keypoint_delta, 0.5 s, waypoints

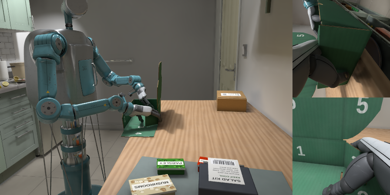R 11 355 1096, 35 73 58, 93 -19 -33, 84, tips 17 -3 124, 21 96 125, 4 96 125. L 17 355 1330, 61 78 -10, 7 7 100, 6, tips 15 -39 122, 21 -59 124, 4 -61 125. Base. Camera 1230, -1 21 98, 100 4 0

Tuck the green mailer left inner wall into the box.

R506495494487514485498512488t487498498i501498501m500500500 L497510497505494497506495508t505467482i499521490m500512494 B500500500
